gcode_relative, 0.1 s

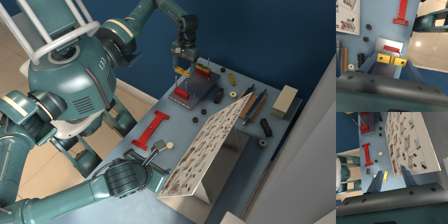R 457 -90 278, -7 57 -82, 100 5 -5, 50. L 234 360 174, -1 -21 -98, -100 2 0, 75. Base. Camera 699 -301 950, -40 45 -80, 81 59 -7

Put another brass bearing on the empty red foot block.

T2 G91 G1 X-0.2 Y0.7 Z-0.6 A0.0 B0.0 C0.0 S64.5
